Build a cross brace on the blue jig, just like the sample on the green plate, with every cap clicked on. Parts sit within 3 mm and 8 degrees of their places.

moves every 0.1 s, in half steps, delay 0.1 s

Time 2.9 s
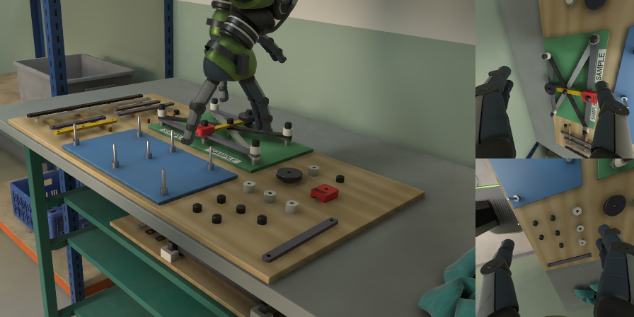C521 R496568460500600500585500552126t500425646i512574647m488574647e466487399 L508557518541588525425548454126t500575645i512426647m488426647e424494467

R499498496 L497498497
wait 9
B501503501
B504510504
L499498499 B508520507
B511529511
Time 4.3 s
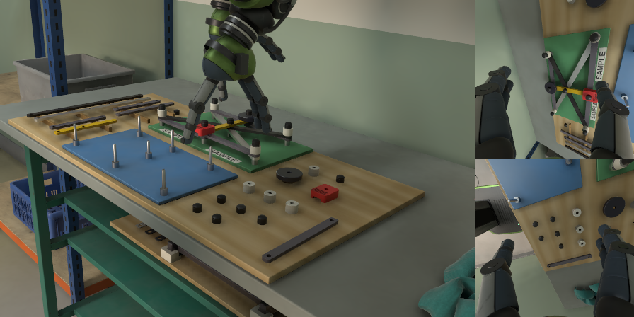C521 R496567460500600500585500552126t500425646i512574647m488574647e465487401 L507557519541588525425548454126t500575645i512426647m488426647e423494469

L496502510 B514538515
B517546518
B519552519
B520555521
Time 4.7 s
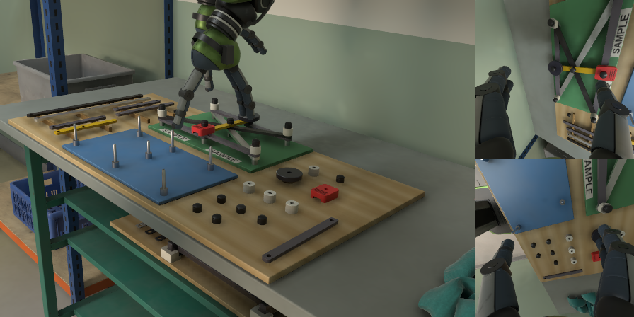C521 R489568483500600500583500556126t500425646i512574647m488574647e461486422 L498557542539588527427548451126t500575645i512426647m488426647e416494488

B521558522
B521559523
B521558522
B520556521
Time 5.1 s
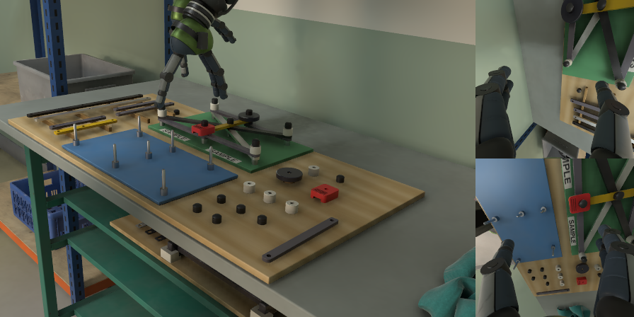C521 R477568512500600500580500561126t500425646i512574647m488574647e452487453 L483557572538588529430548447126t500575645i512426647m488426647e403494516

B519552520
B517546518
B514538515
B511530511
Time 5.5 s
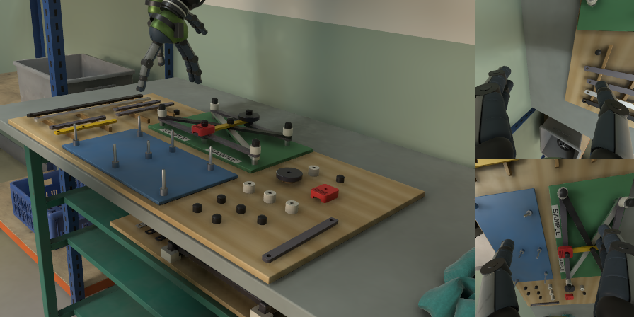C521 R461568547500600499575500566126t500425646i512574647m488574647e442487481 L463557606536588531434548442126t500575645i512426647m488426647e389494540

B508521508
B504511505
hold
hold
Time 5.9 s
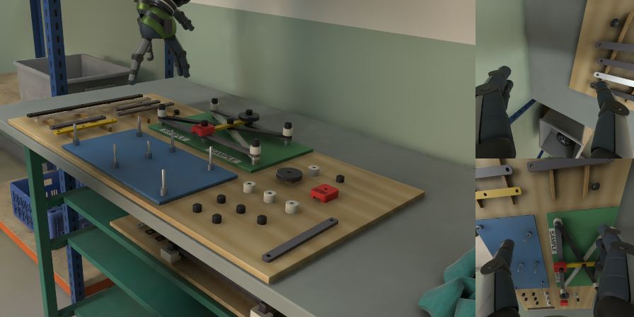C521 R455568558500600499573500568126t500425646i512574647m488574647e437487492 L455557618535588532436548440126t500575645i512426647m488426647e383494551

hold
hold
hold
hold
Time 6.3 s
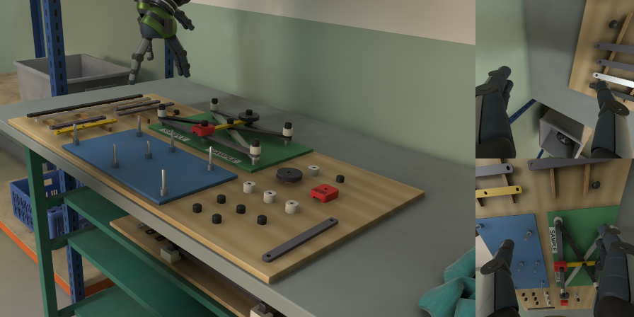C521 R455567557500600500573500568126t500425646i512574647m488574647e437487493 L455557617535588533436548440126t500575645i512426647m488426647e383494551

hold
hold
hold
R515498496504496499500t500504500i500496500m500496500 L493500490499506501500t500496500i500504500m500504500
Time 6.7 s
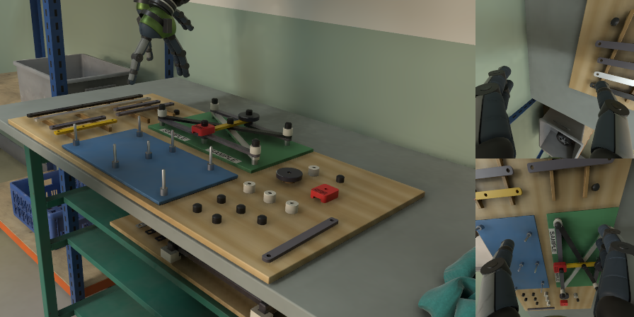C521 R455568559500600500573500568126t500425646i512574647m488574647e437487493 L454557618535588532436548440126t500575645i512426647m488426647e383494551

R533500498507490496500t500512500i500488500m500488500 L486508486497514503500t500488500i500512500m500512500
R562502499511480494500 L473516482496524507500t500488500i500512500m500512500
R585502496514472491500t500511499i500490499m500490499 L466524475493536510500t500489500i500511500m500511500
R612500486517464488500t500511499i500490499m500490499 L454530467493546513500t500489500i500511500m500511500
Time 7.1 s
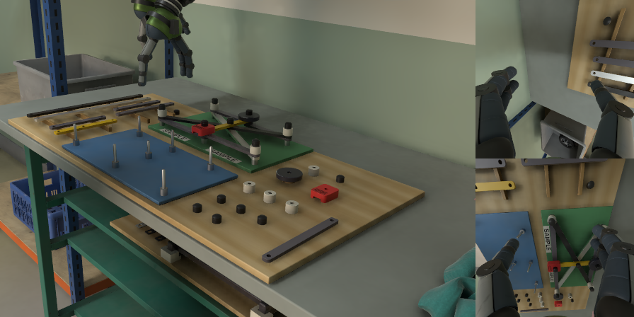C521 R461568559502600503569496572111t500435646i512563647m488563647e439486493 L453558616536589528430546445112t500565646i512437647m488437647e382495550

R628500474517456486500t500511500i500489500m500489500 L449534461493554516500t500489500i500511500m500511500
R639498457515452484500t500512500i500488500m500488500 L441540457493560518500t500489500i500511500m500511500
R639494443510452484500t500513497i500487497m500487497 L441540454493562518500t500489500i500511500m500511500
R635492427504452484500t500512493i500488493m500488493 L440542453495564520500t500489500i500511500m500511500
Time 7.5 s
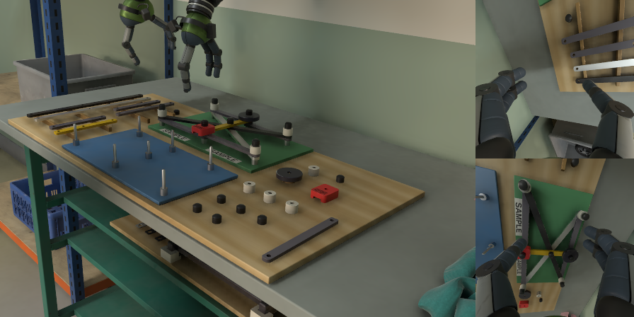C521 R483568556507599515548484586085t500448645i512551647m488551647e447485490 L444565610534593513412536468086t500552646i512449647m488449647e378499548

R626490416500454483500t500513486i500487486m500487486 L440542453499564521500t500489500i500511500m500511500
R616492404496456485500t500512487i500488487m500488487 L439542454502564521500t500489500i500512500m500512500
R607490392491460486500t500511491i500489491m500489491 L440542453503562520500t500488500i500512500m500512500
R596490381489464489500t500511496i500490496m500490496 L440542453503562520500t500488500i500512500m500512500
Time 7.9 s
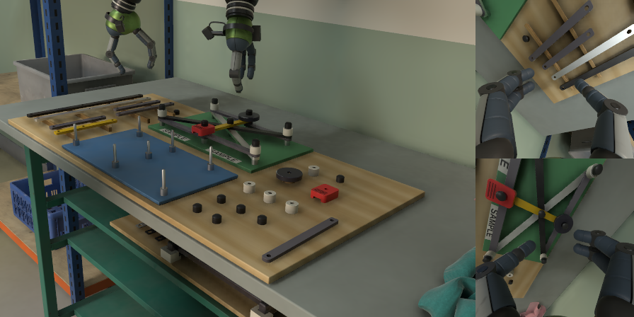C521 R504568544510598519523479595055t500463636i512535636m488535636e453489481 L434572602526597500403526501063t500540646i512461647m488461647e373504542

R586490374487468490500t500509499i500489499m500489499 L440542453506562520500t500487500i500513500m500513500
R576490367484470493500i500495500m500495500 L441542454509562520500i500509500m500509500
R566490363482472493500t500505500i500495500m500495500 L443542456510562518500t500492498i500506499m500506499
R553490356480474495500t500502499i500499500m500499500 L449536458510554515500t500496500i500504500m500504500
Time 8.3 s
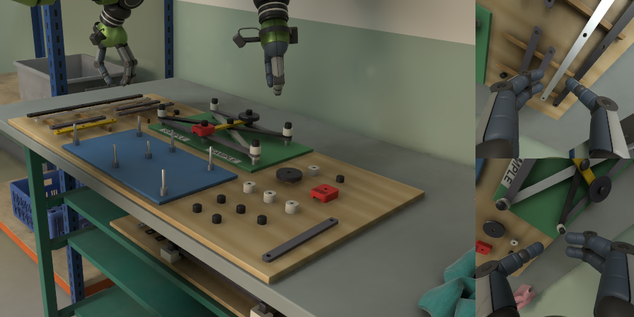C521 R522566523512598515499485599029t500476630i512523630m488523630e455496469 L423580594512599495409513539034t500526646i512475647m488475647e366511533

R542492354482476496500t500505498i500496499m500496499 L456530465509546511500t500494498i500505499m500505499
R532494352482478499500t500502500i500499500m500499500 L466522472507534507500t500488496i500510497m500510497
R522496351480478500500t500504499i500497499m500497499 L476516482507524504500t500497499i500502499m500502499
R512500350480478503500t500499501i500500501m500500501 L486510489504514501500t500504502i500499501m500499501
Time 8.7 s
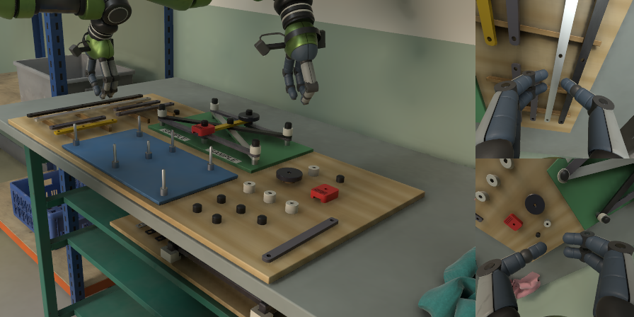C521 R533565494512599505481498598021t500481628i512519630m488519630e453504457 L413587587501600498428502569016t500516644i512483646m488483646e357515524

R504504350482478504500
R495510350482478507500 Li500498501m500498501
R488516352483476509500
R481528353485472510500
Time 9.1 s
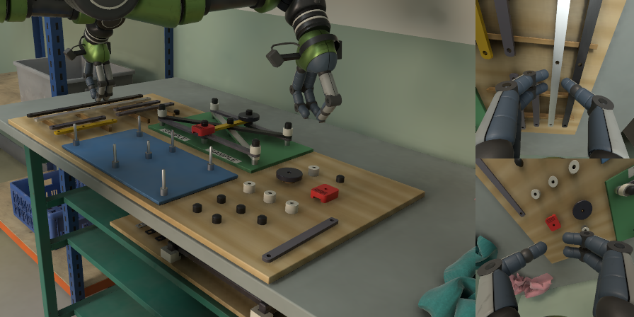C521 R535565466509600495467507594021t500480629i512519631m488519631e447510445 L412588585501600500432500574020t500519646i512482647m488482647e355516522

R475544359489468511500
R471566372494464511500
R470584387503460511500
R472592417509462508500
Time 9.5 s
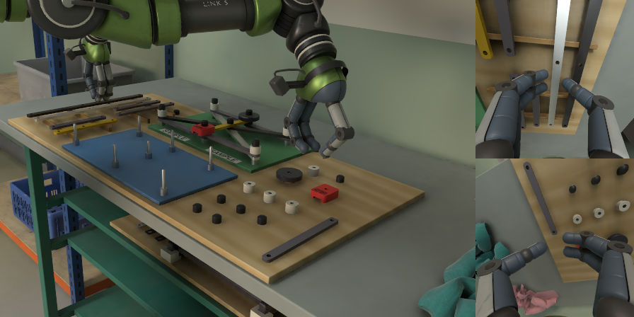C521 R531573440503599489448510585022t500480629i512519631m488519631e438515435 L412588585501600500432500573021t500520646i512482647m488482647e355516522

R477592447514468505500
R483576472514476503500
R487556487511484500500
R491530494507492498500
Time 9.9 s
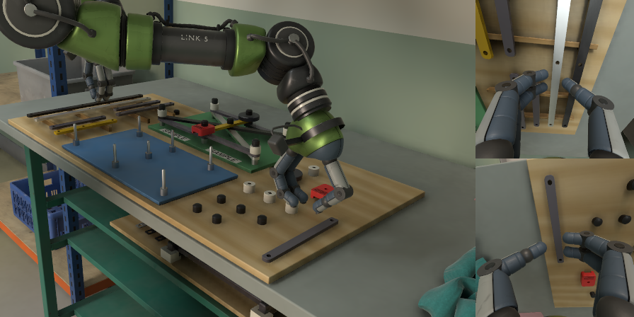C521 R527589428499600497431502573022t500480629i512519631m488519631e432517430 L412588585501600500432500573021t500520646i512482647m488482647e355516522

hold
hold
R497498500
hold
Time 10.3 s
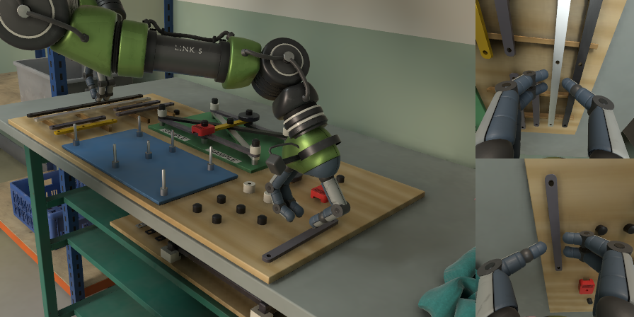C521 R526593428499600500429500570022t500480629i512519631m488519631e431517429 L412588585501600500432500573021t500520646i512482647m488482647e355516522

hold
hold
hold
L497498500
R497498500 L496498499
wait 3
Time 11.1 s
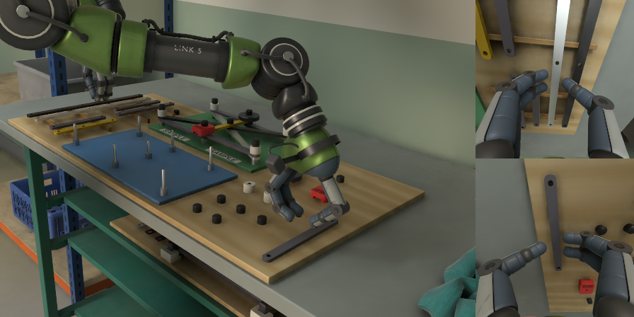C521 R526593428499600500429500570022t500480629i512519631m488519631e431517429 L412588585501600500432500573021t500520646i512482647m488482647e355516521

R497498500 L497500500
L497504500
L497508500
L499510501
L499510501
L497510503500498503500
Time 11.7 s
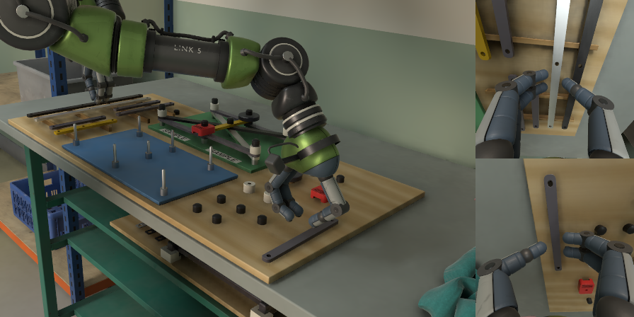C521 R526593428499600500429500570022t500480629i512519631m488519631e431517429 L412590585501600500432500574021t500520646i512482647m488482647e355516522

L496510501
L499510501
L497512500
L497512500
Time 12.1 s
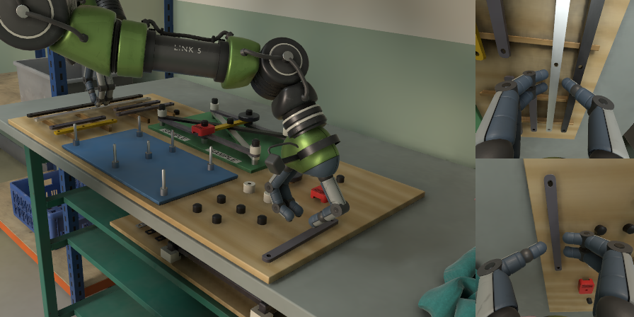C521 R526593428499600500429500570022t500480629i512519631m488519631e430517429 L411592586499600500432500573021t500520646i512482647m488482647e356516523

L497510500
L499510501
L499510499
L499510499
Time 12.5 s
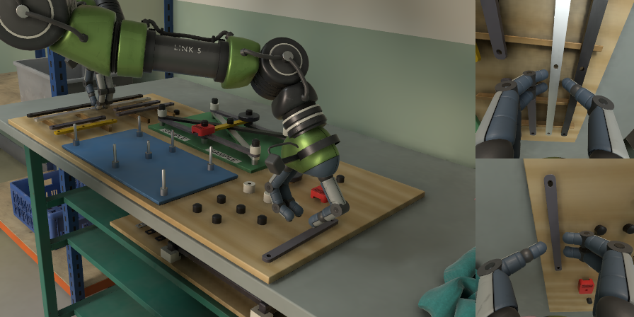C521 R526593428499600500429500570022t500480629i512519631m488519631e430517429 L411594586499600500432499573021t500520646i512482647m488482647e357515523

L499510499
hold
hold
L497500500
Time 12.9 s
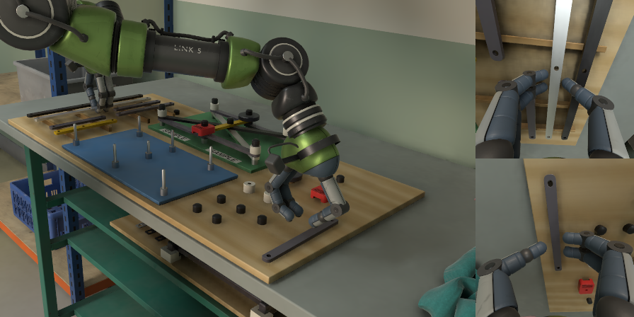C521 R526593428499600500429500570022t500480629i512519631m488519631e430517429 L411596586499600500432499573021t500520646i512482647m488482647e358515523

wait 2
Lt500494500i500505500m500505500
hold
Lt500494500i500505500m500505500
Lt500499500i500501500m500501500
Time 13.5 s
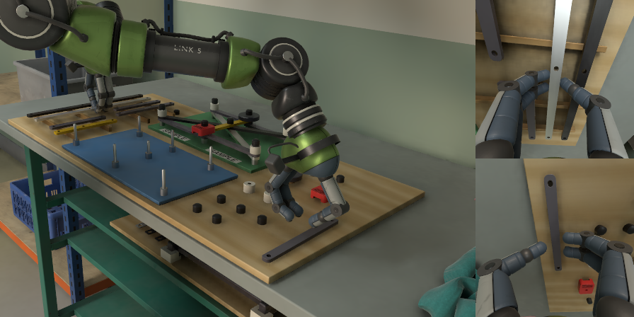C521 R526593428499600500429500570022t500480629i512519631m488519631e430517429 L411596586499600500432499573014t500516646i512485647m488485647e358515523

Lt500491496i500507497m500507497
Lt500482491i500514494m500514494
Lt500476487i500519492m500519492
Li500518492
L499490499i500519492m500519492
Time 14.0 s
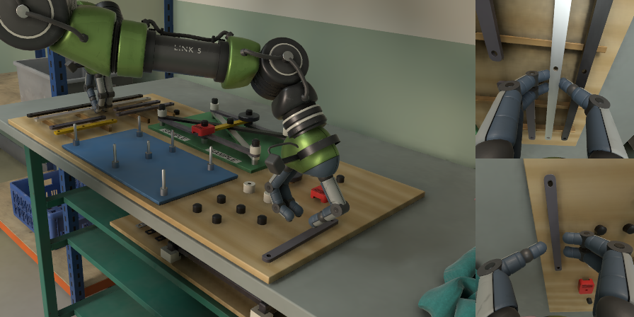C521 R526593428499600500429500570022t500480629i512519631m488519631e430517429 L411596586499600500432499573011t500513645i512486646m488486646e358515523

L499474499t500479490
L504456487500508500500
L514438472499520499500
L526434447499536499500
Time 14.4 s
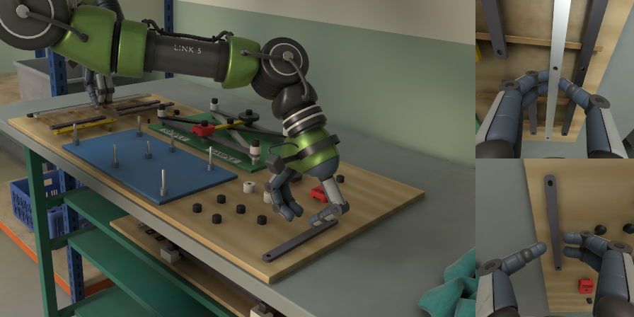C521 R526593428499600500429500570022t500480629i512519631m488519631e430517429 L412592585499600500432499574010t500513644i512486646m488486646e356516522

L537442425499550499500
L544458409499560499500
L548472402499566499500
L550484400497568500500
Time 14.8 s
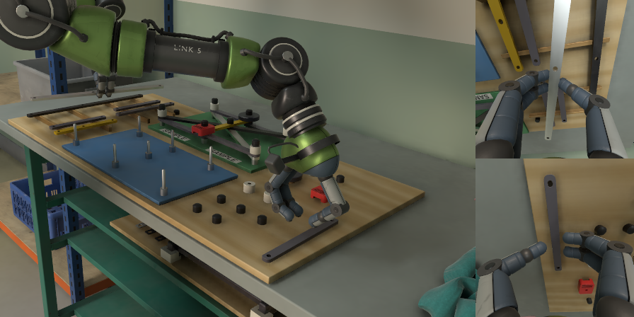C521 R526593428499600500429500570022t500480629i512519631m488519631e430517429 L418582573500600500456500590010t500513644i512486646m488486646e351517516

L550492400497568500500
L551496402496568499500
L551498402496568499500
L550500400496568499500
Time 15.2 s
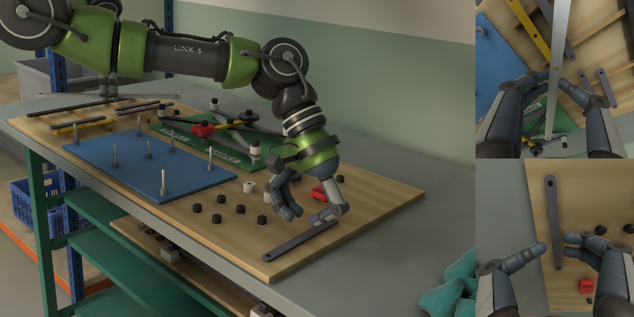C521 R526593428499600500429500570022t500480629i512519631m488519631e431517429 L427580557499600499492501600010t500513644i512486646m488486646e347518511

L551500399499568499500
L551500399497570500500
L551498399497570500500
L552498397496568499500
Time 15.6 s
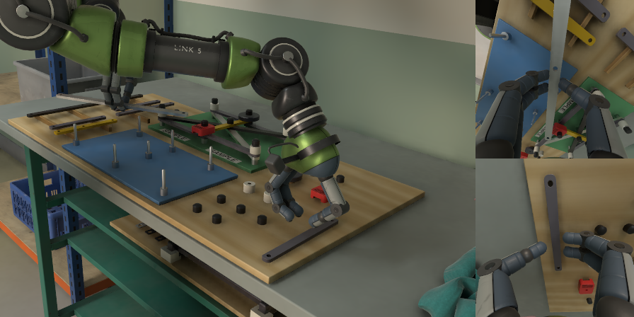C521 R526593428499600500429500570022t500480629i512519631m488519631e431517429 L437580537498600498540502592010t500513644i512486646m488486646e346518509

L554498396496568499500
L554498396497568500500
L554500396497568500500t500480490i500520491m500520491
L552500400497562500500
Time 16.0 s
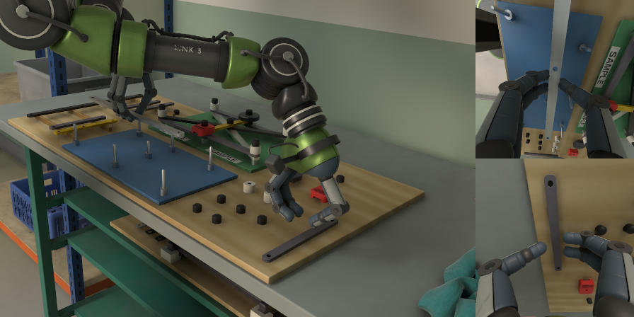C521 R526593428499600500429500570022t500480629i512519631m488519631e431517429 L447580518496600498575504566010t500513644i512486646m488486646e350518507

L545500410496556501500
L536504429497542500500
L522510454497528500500
L511512474497516500500
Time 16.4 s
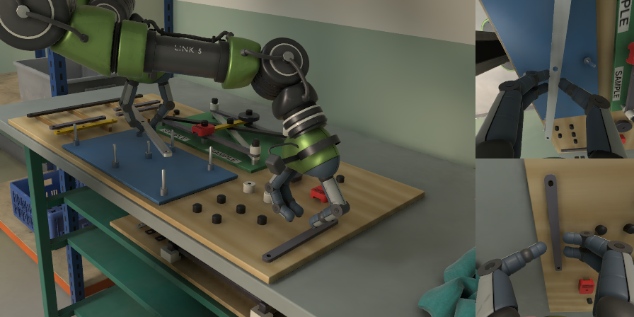C521 R526593428499600500429500570022t500480629i512519631m488519631e431517429 L456581502494600499593506536010t500513644i512486646m488486646e357517505

hold
L500502497499502499500
hold
hold
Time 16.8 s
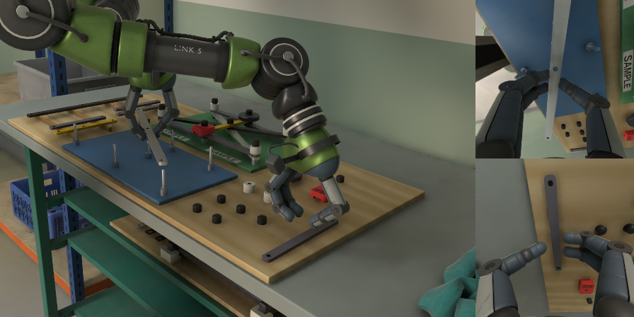C521 R526593428499600500429500570022t500480629i512519631m488519631e430517429 L458582498494600499596506529010t500513644i512486646m488486646e359516505

L497498500
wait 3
L497502503
L497504506499500499500
L497506503
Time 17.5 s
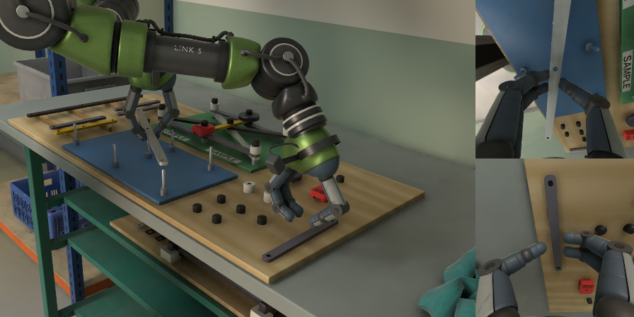C521 R526593428499600500429500570022t500480629i512519631m488519631e431517429 L458583499494600498595506529010t500513644i512486646m488486646e359516505

L497508503
L497508500t500481491
L497508500500498500500
L497506500
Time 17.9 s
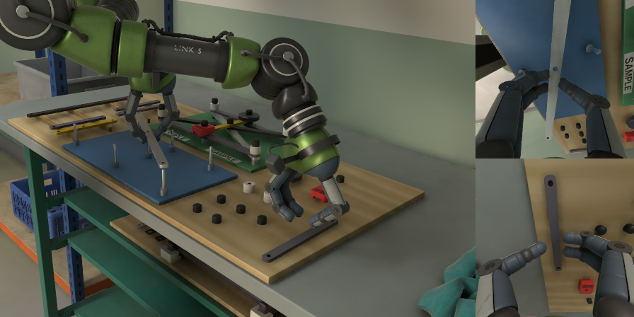C521 R526593428499600500429500570022t500480629i512519631m488519631e431517429 L458584499495600498595506529010t500513644i512486646m488486646e359516505

L497504500
L499502499500502500500
hold
L497500500500500500500
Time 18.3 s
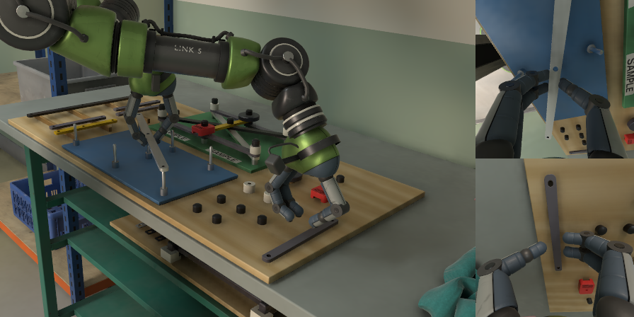C521 R526593428499600500429500570022t500480629i512519631m488519631e431517429 L458586499494600498595506529010t500513644i512486646m488486646e359516505

L497502503
L496504501
L497504500
hold
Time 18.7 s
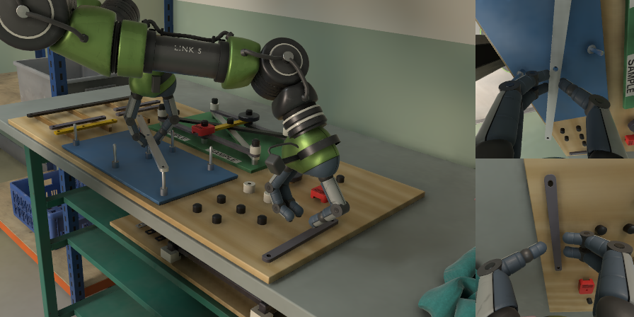C521 R526593428499600500429500570022t500480629i512519631m488519631e431517429 L458586499494600498595506530010t500513644i512486646m488486646e359516505

hold
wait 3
R497500500 L497500500
R497504500 L497506500
R497506500 L497510500503500500500
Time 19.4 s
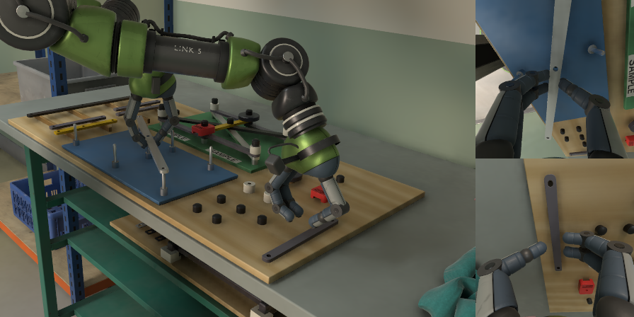C521 R526594428499600500429500570022t500480629i512519631m488519631e431517429 L458587499494600498595506530010t500513644i512486646m488486646e359516505

R496508501 L497510500t500481492i500520490m500521490
R496510501501500499500 L499510499
R496510501 L497512500
R496510501501502499500 L497512500
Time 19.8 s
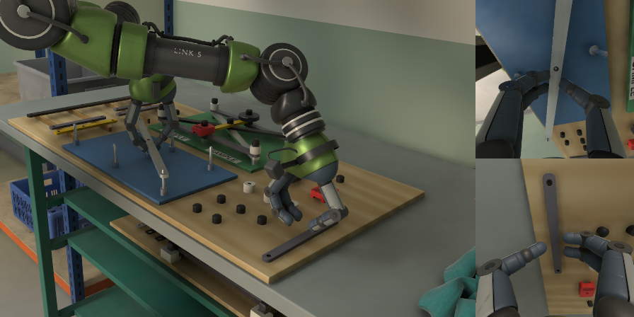C521 R526596428500600500429500570022t500480629i512519631m488519631e431517429 L458589499494600499595506530010t500514645i512487646m488486646e360516505

R496510501 L499512501
R499510501 L499510501
R497510500 L499512501
R497510500 L497512500
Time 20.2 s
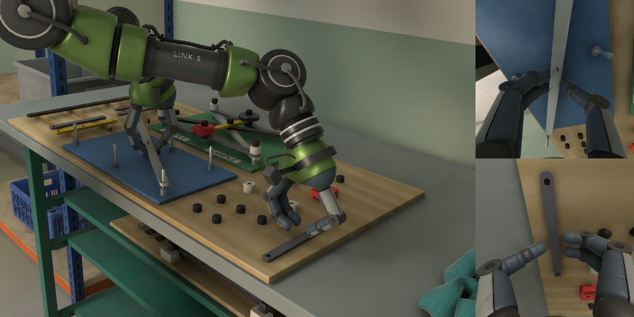C521 R526598428500600501429500571022t500480629i512519631m488519631e431517429 L458591499494600499595506530010t500514645i512487646m488487646e360516505

R497510500 L499512499
R500510500 L499510499
R497508500 L499508501
R497508500 L499504501
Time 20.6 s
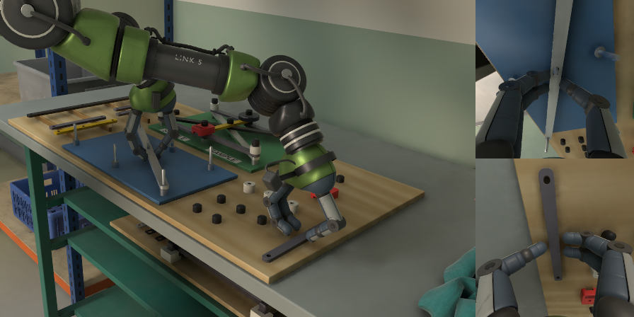C521 R526600428500600500429500571022t500480629i512519631m488519631e432517429 L458594499494600499595506530010t500514645i512487646m488487646e361516504

hold
hold
R497498500
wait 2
Rt500505500i500495500m500495500
Lt500479490i500518492m500519491
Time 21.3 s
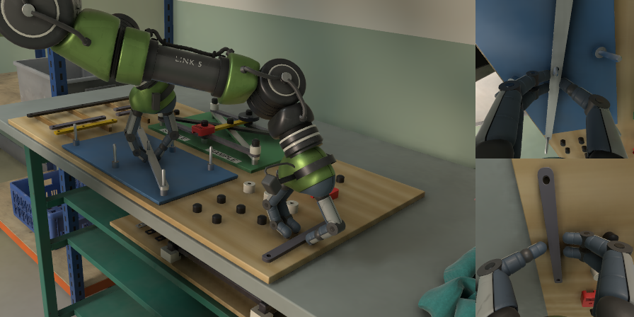C521 R526601428500600500429500571022t500480629i512519631m488519631e432517429 L458594499494600499595506530010t500514645i512487646m488487646e361516504

Rt500505500i500494499m500494499
Rt500505500i500494499m500494499
Rt500505500i500495500m500495500
Rt500501500i500499500m500499500
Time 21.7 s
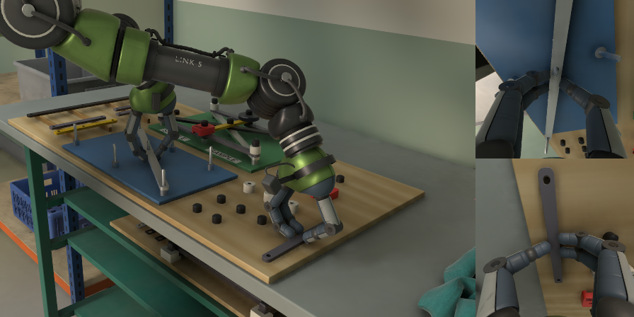C521 R526601428500600500429500571009t500486630i512512630m488512630e432517429 L458594499494600499595506530010t500514645i512487646m488487646e361516504

Rt500502498i500498499m500498499
Rt500502498
Rt500504498i500497498m500497498
Ri500496499
Ri500496498m500496498
Rt500504498
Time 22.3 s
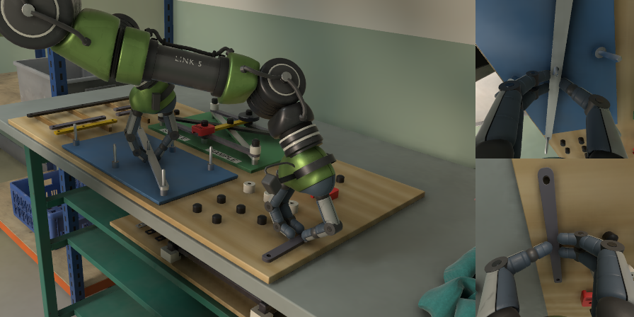C521 R526601428500600500429500571007t500488628i512512631m488512631e432517429 L458594499494600499595506530010t500514645i512487646m488487646e361516504

Rt500505498i500495498m500495498
hold
Rt500506497i500494497 Lt500489496i500510497m500510496
Rt500507497m500494497 Lt500499500i500501500m500501500
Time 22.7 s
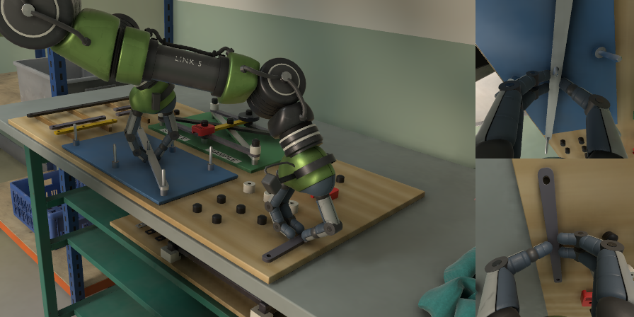C521 R526601428500600500429500571007t500488629i512512631m488512631e432517429 L458594499494600499595506530010t500514645i512487646m488487646e361516504

Lt500502500i500499500m500499500
Rt500508496i500493497m500493497 Lt500503500i500498500m500498500
Li500498499m500498499
Rt500509495i500492496m500492496
